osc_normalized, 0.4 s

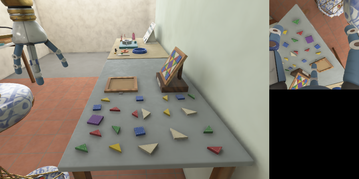R 327 -131 296, 0 0 -100, 0 100 0, 142, tips 0 -82 147, 71 41 147, -71 41 147. Base. Camera 410 -665 470, 37 79 -49, 90 -43 -1

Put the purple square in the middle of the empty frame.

[0.000, 0.000, 0.000, 0.000, 0.000, 0.000, -1.00, 0.000, 0.000, 0.000, 0.000, 0.000, 0.000, 0.000, 0.000, 0.000, 0.372, 0.558, -0.330]
